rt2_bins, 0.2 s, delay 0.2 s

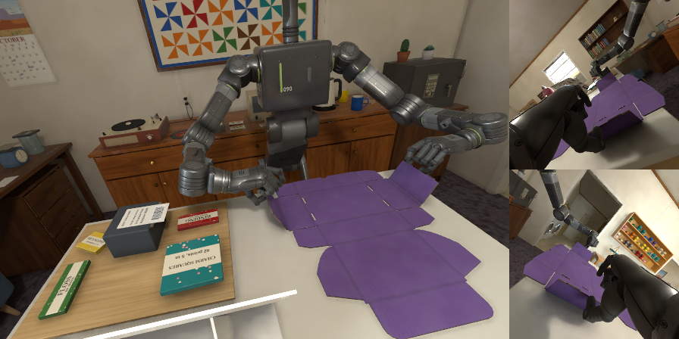R 502 -212 75, 3 59 -81, 3 81 59, 27, tips 16 19 106, 16 78 107, 7 44 74, -10 40 66, -21 39 59. L 504 206 74, 2 -59 -81, -3 81 -59, 26, tips 16 -19 106, 16 -78 107, 6 -44 74, -10 -40 66, -22 -39 60. Base. Camera 1023 -314 458, -87 9 -49, 16 98 -10

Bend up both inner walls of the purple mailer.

0 128 141 127 136 129 127 178 128 127 129 128 128 128 128 128 128 128 128 128 128 128 128 128 116 128 120 127 129 179 128 128 128 128 128 128 128 128 128 128 128 128 128 128 128 128 128 128
